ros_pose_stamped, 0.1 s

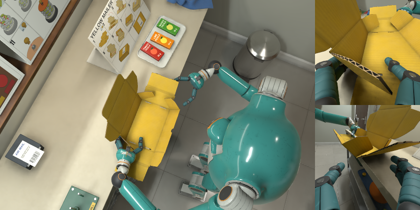R 370 -203 855, 52 83 -18, 85 -48 22, 108, tips 0 -63 145, 12 62 147, -12 62 147. L 502 96 840, 17 -92 -35, -98 -13 -13, 75, tips 0 50 145, 12 -43 146, -12 -42 146. Base. Camera 362 452 2390, 5 -34 -94, -92 -37 9
right_pose: {position: {x: 0.3698, y: -0.2027, z: 0.8546}, orientation: {x: -0.627, y: -0.445, z: -0.590, w: 0.247}}
right_gripper: {position: 0.1082}
right_thumb: {thumb_x: 0.0000, thumb_y: -0.0633, thumb_z: 0.1452}
right_index: {index_x: 0.0115, index_y: 0.0619, index_z: 0.1466}
right_middle: {middle_x: -0.0115, middle_y: 0.0622, middle_z: 0.1467}
left_pose: {position: {x: 0.5019, y: 0.0958, z: 0.8402}, orientation: {x: 0.595, y: -0.569, z: 0.460, w: 0.333}}
left_gripper: {position: 0.0749}
left_thumb: {thumb_x: 0.0000, thumb_y: 0.0499, thumb_z: 0.1452}
left_index: {index_x: 0.0115, index_y: -0.0427, index_z: 0.1465}
left_middle: {middle_x: -0.0115, middle_y: -0.0415, middle_z: 0.1465}
base: {forward: 0.0000, left: 0.0000, turn_left: 0.000}

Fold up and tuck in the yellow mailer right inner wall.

right_pose: {position: {x: 0.3698, y: -0.1896, z: 0.8583}, orientation: {x: -0.625, y: -0.446, z: -0.591, w: 0.246}}
right_gripper: {position: 0.1081}
right_thumb: {thumb_x: 0.0000, thumb_y: -0.0624, thumb_z: 0.1451}
right_index: {index_x: 0.0115, index_y: 0.0623, index_z: 0.1465}
right_middle: {middle_x: -0.0115, middle_y: 0.0613, middle_z: 0.1460}
left_pose: {position: {x: 0.5034, y: 0.0983, z: 0.8258}, orientation: {x: 0.592, y: -0.581, z: 0.464, w: 0.310}}
left_gripper: {position: 0.0598}
left_thumb: {thumb_x: 0.0000, thumb_y: 0.0448, thumb_z: 0.1453}
left_index: {index_x: 0.0115, index_y: -0.0414, index_z: 0.1464}
left_middle: {middle_x: -0.0115, middle_y: -0.0409, middle_z: 0.1464}
base: {forward: 0.0000, left: 0.0002, turn_left: 0.000}
